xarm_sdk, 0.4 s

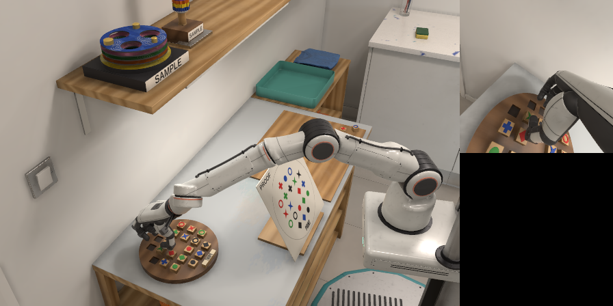R 862 206 803, 1 1 -100, 96 -27 1, 28, tips 23 32 155, 23 100 157, 9 62 105, -14 57 93, -31 57 82. Base. Camera 368 1173 1971, 18 -78 -60, -98 -22 -2
arm.set_servo_cartesian([862.5, 205.6, 802.6, 179.4, -0.8, 74.1])
arm.set_gripper_position(174)
arm.move_thumb(23.5, 31.8, 155.2)
arm.move_index(23.3, 100.4, 156.7)
arm.move_middle(9.1, 61.8, 104.8)
arm.move_ring(-14.4, 56.6, 92.7)
arm.move_little(-31.0, 56.5, 82.1)
base.move(0.0, 0.0, 0.0)

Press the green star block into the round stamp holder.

arm.set_servo_cartesian([870.2, 203.1, 785.9, 179.3, 0.1, 74.5])
arm.set_gripper_position(171)
arm.move_thumb(23.9, 32.3, 155.1)
arm.move_index(23.2, 100.5, 156.6)
arm.move_middle(9.1, 61.9, 105.1)
arm.move_ring(-14.6, 56.9, 92.9)
arm.move_little(-30.1, 55.6, 84.2)
base.move(0.0, 0.1, 0.0)
